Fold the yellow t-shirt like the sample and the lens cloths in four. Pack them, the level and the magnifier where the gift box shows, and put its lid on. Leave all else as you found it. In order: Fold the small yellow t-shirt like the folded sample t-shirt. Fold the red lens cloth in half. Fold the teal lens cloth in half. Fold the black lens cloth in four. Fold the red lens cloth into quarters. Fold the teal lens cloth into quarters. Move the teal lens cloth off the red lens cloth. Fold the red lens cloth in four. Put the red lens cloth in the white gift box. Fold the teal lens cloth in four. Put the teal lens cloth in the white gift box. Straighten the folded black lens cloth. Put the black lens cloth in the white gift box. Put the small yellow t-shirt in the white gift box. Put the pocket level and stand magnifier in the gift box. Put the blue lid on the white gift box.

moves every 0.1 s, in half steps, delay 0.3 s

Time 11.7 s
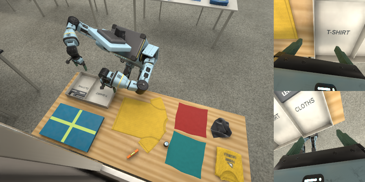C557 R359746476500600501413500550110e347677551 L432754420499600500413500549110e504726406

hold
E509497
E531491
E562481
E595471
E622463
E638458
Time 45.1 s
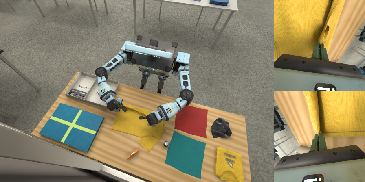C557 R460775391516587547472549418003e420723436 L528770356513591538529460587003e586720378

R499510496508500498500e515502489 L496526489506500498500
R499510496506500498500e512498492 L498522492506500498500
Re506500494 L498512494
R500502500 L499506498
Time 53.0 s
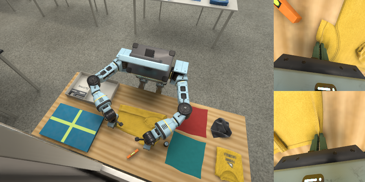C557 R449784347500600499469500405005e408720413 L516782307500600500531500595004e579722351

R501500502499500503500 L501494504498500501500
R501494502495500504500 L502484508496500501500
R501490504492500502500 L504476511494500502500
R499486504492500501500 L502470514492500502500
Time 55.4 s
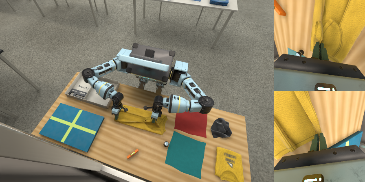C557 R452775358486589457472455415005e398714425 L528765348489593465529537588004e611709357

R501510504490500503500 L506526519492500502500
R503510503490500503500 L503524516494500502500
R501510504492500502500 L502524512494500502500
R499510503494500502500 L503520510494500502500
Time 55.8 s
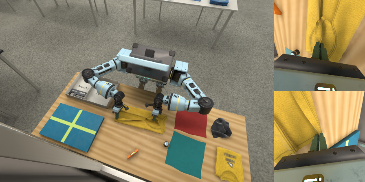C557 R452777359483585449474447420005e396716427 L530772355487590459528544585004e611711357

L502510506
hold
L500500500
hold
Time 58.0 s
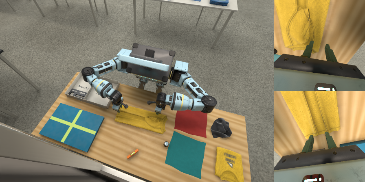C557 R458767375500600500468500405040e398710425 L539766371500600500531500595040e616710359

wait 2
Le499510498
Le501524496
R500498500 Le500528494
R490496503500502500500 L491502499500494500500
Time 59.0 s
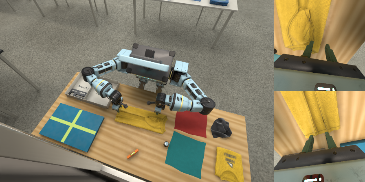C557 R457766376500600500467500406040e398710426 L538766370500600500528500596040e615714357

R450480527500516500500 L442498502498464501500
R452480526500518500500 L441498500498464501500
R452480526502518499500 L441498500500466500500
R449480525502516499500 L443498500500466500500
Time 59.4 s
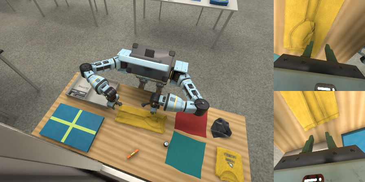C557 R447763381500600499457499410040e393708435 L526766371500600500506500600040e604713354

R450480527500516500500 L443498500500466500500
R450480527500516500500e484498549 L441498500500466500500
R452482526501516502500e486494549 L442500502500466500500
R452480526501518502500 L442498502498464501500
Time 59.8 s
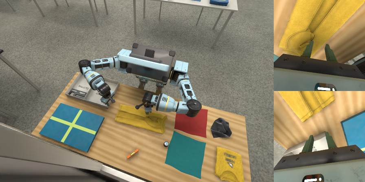C557 R435758388500600499444500417040e387709449 L512765371500600500476500597040e587711352

R452480526500518500500 L443498500498466501500
R450480527500516500500 L439506501501466502500e444498508
R450482527500516500500 L438516503501466502500e442498510
R450482529502518499500 L435520502500466500500
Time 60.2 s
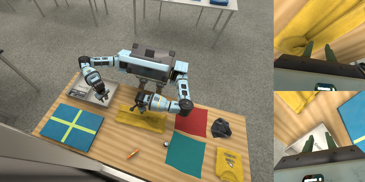C557 R425754393500600500435499424040e384709457 L501765371501600499453501588040e577710353

R454486532502518499500 L434518503498466501500
R457490535500516500500 L434520503498464501500
R459492541500516500500 L434520505500466500500
R460494545501518502500 L434520505501466502500
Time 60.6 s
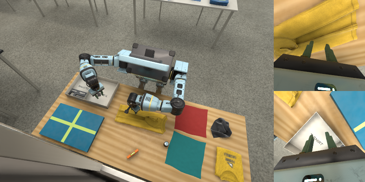C557 R415750399500600500425500433040e382710467 L487768372501600500432500573040e564710355

R460496545501518502500 L434520503499466503500
R459496543500516500500 L435520502498466501500
R461494542500516500500 L436518504500466500500e442506534
R467494536500514500500 L444516503500470500500e447508532
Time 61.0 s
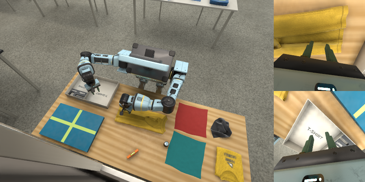C557 R405748408500600500417500444040e382714478 L472772373500600500415500553040e550713359

R477496526500510500500 L460512500498478501500e463518522
R486498515502506499500 L479508500
L494500500499496503500
L500500500
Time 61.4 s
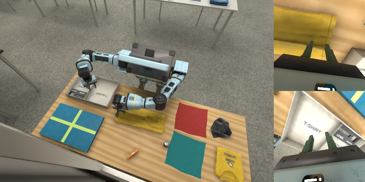C557 R398747417500600499412500453040e382718488 L459776373501600500405501531040e537716366

hold
R500502500
L499504498
L499512498502502499500
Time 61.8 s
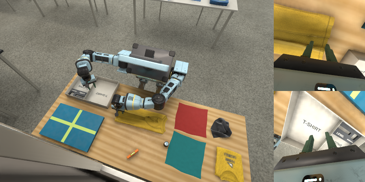C557 R397747418500600500411500455040e382719489 L457776373500600499404500528040e534718368

L499520498
L499526498
L499524498
L499518498
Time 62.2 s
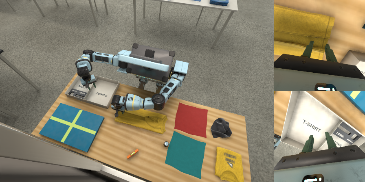C557 R397747418500600500411500455040e382719489 L457778373500600500404500528040e534719368

L499510498
hold
hold
hold
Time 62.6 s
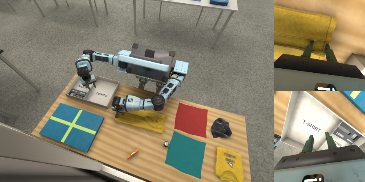C557 R397747418500600500411500455040e382719489 L457783373500600500404500529040e534722368

L502504499500500500490
L504504499500500500490
L506502498500500500490
L508502498500500500495
L508504498499500498490
L508504498
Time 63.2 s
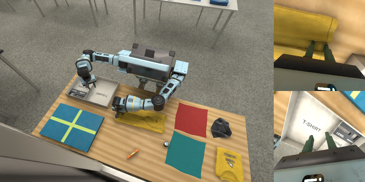C557 R397747418500600500411500455040e382719489 L458783373500600500404500529028e535722367

L508502498500500500493
L510502497
L510504497500500500496
L508504498
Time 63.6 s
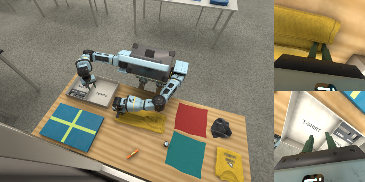C557 R397747418500600500411500455040e382719489 L459783372500600500404500529012e536722366

L508504498
L510504497
L510502497
hold
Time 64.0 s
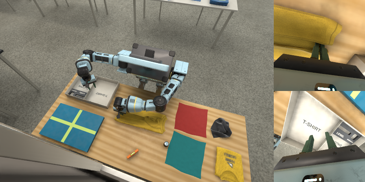C557 R397747418500600500411500455040e382719489 L460783372499600500404499529006e537722365

hold
hold
hold
hold
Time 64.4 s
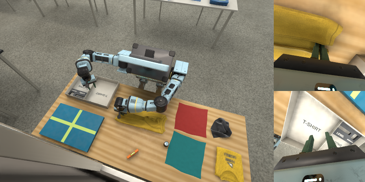C557 R397747418500600500411500455040e382719489 L462783371499600500404499529006e539721364

L508494498501500502500
L516486497501500504500
L522478495502500506495
L523474493502500508500
L525470492502500508500e538484481
L525468492502500508500e539480483
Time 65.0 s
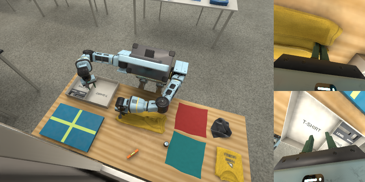C557 R397747418500600500411500455040e382719489 L464781371497600501404497529005e541721363

L527468493502500508500e537482484
L529468493504500505500
L531464492504500505500
L533460491502500508500
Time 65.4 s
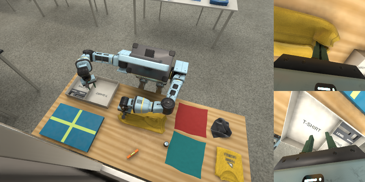C557 R397747418500600500411500455040e382719489 L470773369491600502405490528003e552717358

L537460490502500508500
L536458488502500506500
L536460488502500506500
L537458490502500508500
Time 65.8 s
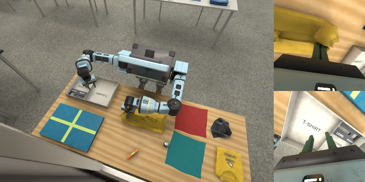C557 R397747418500600500411500455040e382719489 L477765367485599504405485528003e562714355

L539458490502500508500e549484495
L539458490502500506500e547482497
L541460489502500506500e550484498
L541460489502500506500
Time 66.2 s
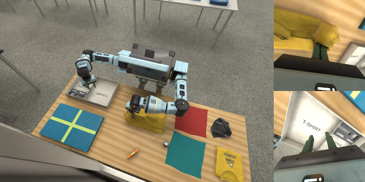C557 R397747418500600500411500455040e382719489 L485757365481598506406480528003e570712353

L542462488504500507500
L542468488504500507500
L542474486502500506500
L542482488502500506500
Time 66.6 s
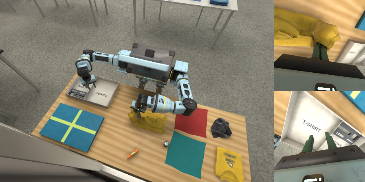C557 R397747418500600500411500455040e383719489 L494748362476597507407475528003e581708353

L542494488502500508500
L542504488502500508500
L542514488502500508500
L541522489502500506500e556518509
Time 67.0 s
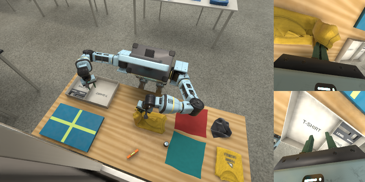C557 R397747418500600500411500455040e383719489 L503743360471595509409470527003e593708353

L543528490502500506500
L541530491502500508500
L541534489502500508500
L541534489502500506500
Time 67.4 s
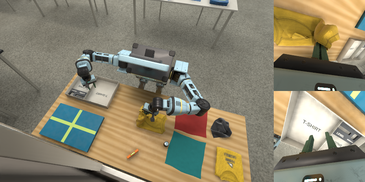C557 R397747418500600500411500455040e383719489 L512746357466594510410465527003e605713354

L539534490502500506500
L539534490502500508500
L539534491502500508500
L537534492502500508500
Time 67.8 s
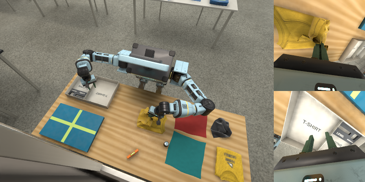C557 R397747418500600500411500455040e383719489 L521753355461591511412460526003e616719358

L533532491502500506500
L533532491502500506500
L533530491502500508500
L531528492502500508500
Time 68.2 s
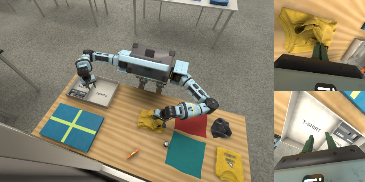C557 R397747418500600500411500455040e383719489 L529761352456589513415454525003e627725363

L527526493502500508500
L525526494502500506500e528504522
L525524494502500506500
L523520494502500508500
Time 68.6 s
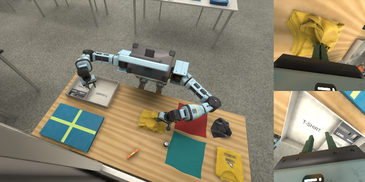C557 R397747418500600500411500455040e383719489 L536767350451586515417449525003e634729368

L522520495502500508500
L517516494502500506500
L510510497501500504500
hold
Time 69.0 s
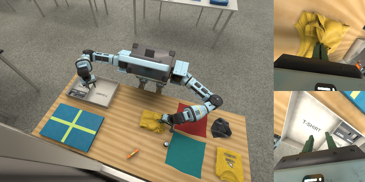C557 R397747418500600500411500455040e383719489 L542773349447583516420445524003e640730373

L500500500
hold
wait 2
L503504501498500494514
L505506503496498489527
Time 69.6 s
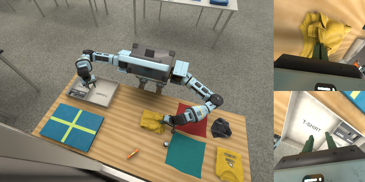C557 R397747418500600500411500455040e382719489 L543774349445582517421443523003e642731375

L509508501494500481500
L512510498492500475506
L517508494493500471500
L527506491492500469500
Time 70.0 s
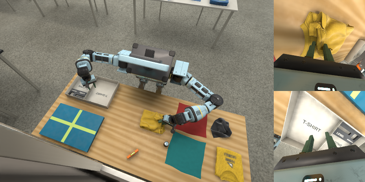C557 R397747418500600500411500455040e382719489 L544775349450585514418448524030e642731375

L536506488492500469500
L542506488491500471500
L544504488491500471500
L546500487493500471500e496482495
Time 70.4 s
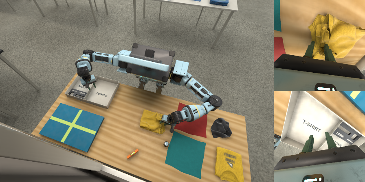C557 R397747418500600500411500455040e382719489 L550777347473596508408471527032e637729370

L542488488493500473500
L532474489492502475500
L511460494495512485500
L489448499500524494500
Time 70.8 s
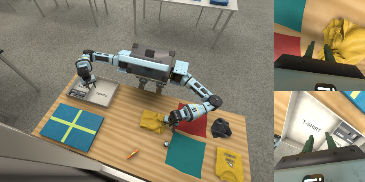C557 R397747418500600500411500455040e382719489 L560777344493600502404493528032e636725369

L466446505502530499500
L449452506500530500500
L439464507500530500500
L435476508500532500500
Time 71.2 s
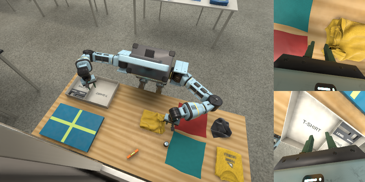C557 R397747418500600500411500455040e382719489 L560768344500600500408500539032e634722367

L446488509500528500500
L461496510501520502500e468490485
L482500508501510502500
hold
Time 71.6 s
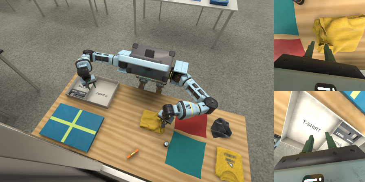C557 R397747418500600500411500455040e382719489 L545761346501600500421500561032e620719359

L500502500
hold
L498500501500500500503
L492504502500506500500
L483508506500514500492
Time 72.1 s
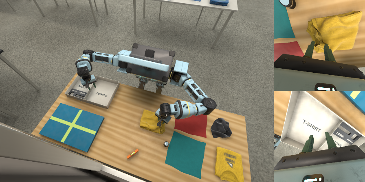C557 R397747418500600500411500455040e383719489 L543761347500600500424500565032e619718359

L471512507500522500500
L463516510500526500495
L461518510500528500500
L461518510500530500496
